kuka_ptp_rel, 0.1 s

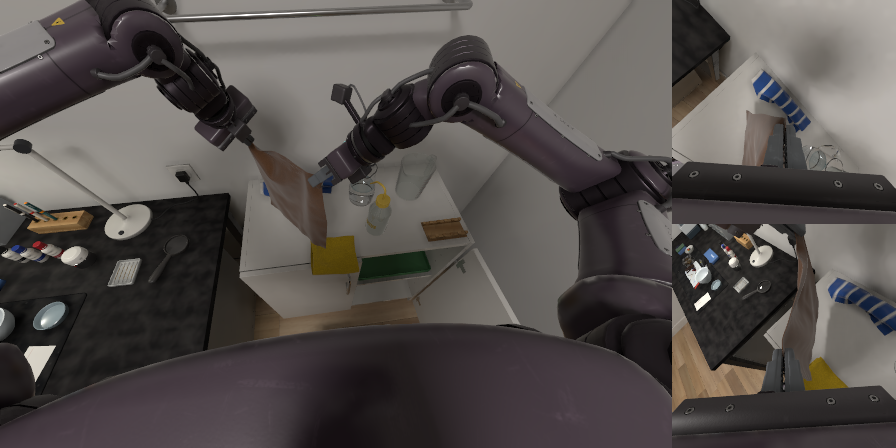R joints 75 46 -58 119 -70 2 112, 457 -5 697, 20 65 -73, 79 -55 -28, 2. L joints 106 41 -93 98 -75 -10 9, 611 151 694, 51 -8 -86, 57 -71 41, 2. Torso joints 791. Base. Camera 126 -8 1039, 53 -6 -84, -11 -99 0

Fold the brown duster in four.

R: PTP_REL {A1 -0.39, A2 0.02, A3 0.15, A4 0.49, A5 -0.07, A6 -0.11, A7 2.32}
R: GRIP(2.4)
L: PTP_REL {A1 0.53, A2 -1.25, A3 -1.02, A4 -0.88, A5 0.44, A6 0.84, A7 -1.97}
L: GRIP(0.0)
